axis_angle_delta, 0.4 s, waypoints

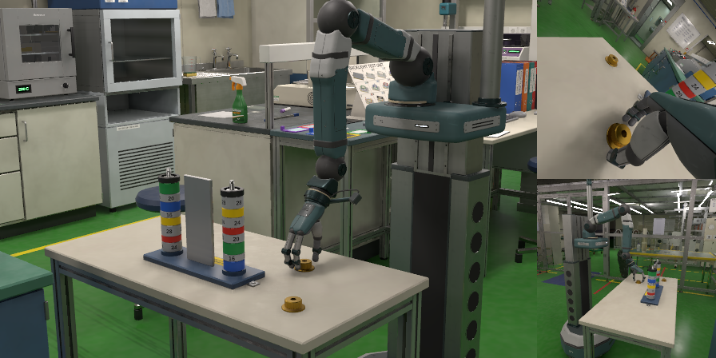R 513 28 22, 0 0 -100, 100 3 0, 56, tips 15 11 125, 21 81 125, 4 83 125. Base. Camera 1730 1159 593, -68 -70 -22, -72 70 -1

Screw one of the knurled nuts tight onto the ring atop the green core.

position: 0.0 0.0 -0.2; rotation: -0.14 -0.97 -0.18 0.1; gripper: 2.4; thumb: 0.0 1.5 0.0; index: 0.0 -1.8 0.0; middle: 0.0 -1.9 0.0
base: 0.0 0.0 0.0
